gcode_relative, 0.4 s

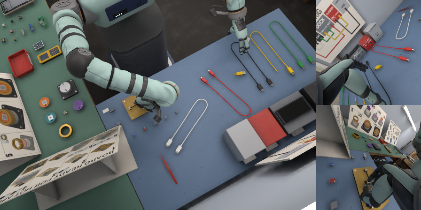R 539 -135 42, 14 -11 -98, -80 -60 -5, 7, tips 15 26 91, 15 54 91, 5 37 62. L 492 306 103, -1 0 -100, -100 0 1, 81, tips 13 10 103, 18 -89 104, 3 -90 105. Base. Camera 846 -132 1000, -29 5 -95, 46 88 -10

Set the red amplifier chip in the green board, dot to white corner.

T1 G91 G1 X15.7 Y-12.4 Z-1.3 A-0.1 B-0.1 C36.9 S6.7
